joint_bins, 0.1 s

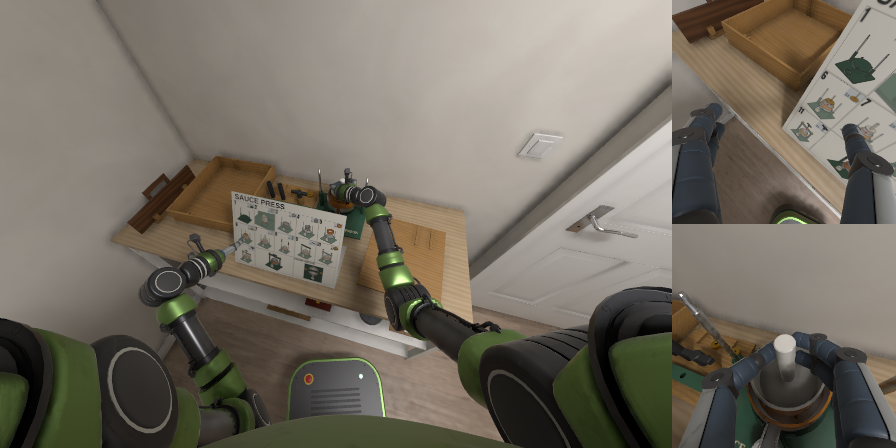R joints -8 24 79 49 -52 56, 795 -62 182, 88 6 -47, 7 -100 1, 15, tips 0 -15 145, 12 16 147, -12 17 146. L joints 35 -12 131 50 -85 69, 490 371 191, 70 25 -67, 34 -94 0, 126, tips 0 75 145, 12 -74 147, -12 -74 147. Torso joints 659. Base. Head -3 54. Camera 107 -3 835, 59 -3 -81, -5 -100 0

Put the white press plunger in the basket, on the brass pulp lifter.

128 128 126 129 129 126 1 128 128 128 128 128 128 128 128 128 128 128 128 128 128 128 255 128 128 128 128 128 128 128 128 128 128 128 128 128 128 128
